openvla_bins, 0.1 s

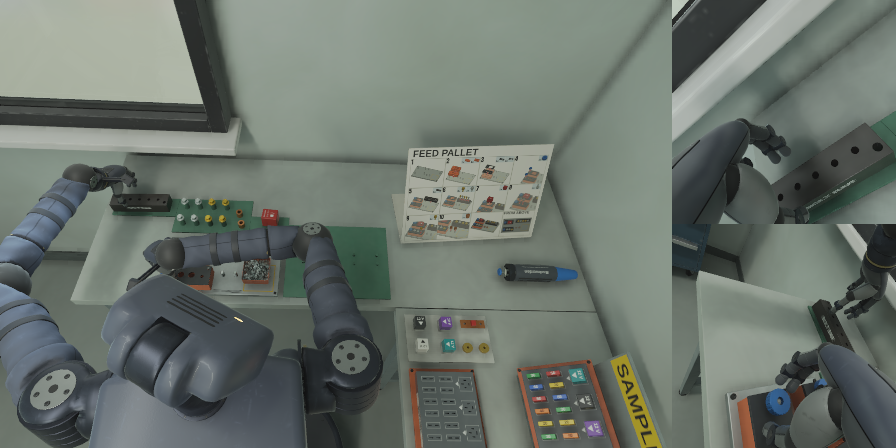R -458 126 1084, -3 55 83, -76 -55 33, 42, tips 15 19 124, 24 76 126, 5 75 125, -10 40 59, -22 40 53. L -630 -94 1217, -5 55 84, 2 84 -55, 57, tips 15 -11 124, 24 -83 125, 6 -83 125, -10 -40 66, -21 -39 60. Camera 1062, 5 -55 -84

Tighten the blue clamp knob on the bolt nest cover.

119 129 128 129 123 121 117 128 128 128 128 128 128 128 128 128 128 128 128 128 128 128 128 128 128 128 128 128 151 128 128 128 128 128 128 128 128 128 128 128 128 128 128 128
